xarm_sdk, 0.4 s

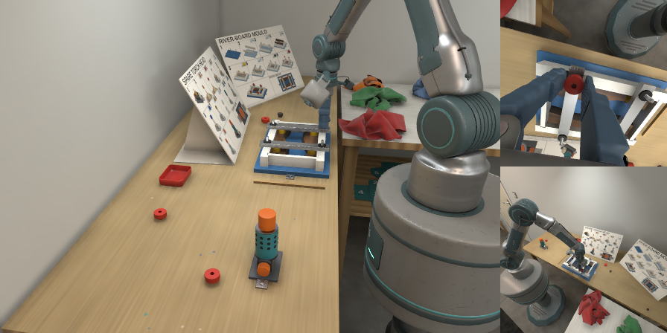R 281 -428 80, -2 1 -100, 10 99 0, 30. Base. Camera 355 831 598, 12 -87 -48, -99 -13 0
arm.set_servo_cartesian([280.6, -427.7, 80.0, 179.8, -1.1, 174.1])
arm.set_gripper_position(284)
base.move(0.0, 0.0, 0.0)

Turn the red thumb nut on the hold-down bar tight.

arm.set_servo_cartesian([294.0, -436.5, 79.5, 180.6, -0.4, 119.3])
arm.set_gripper_position(0)
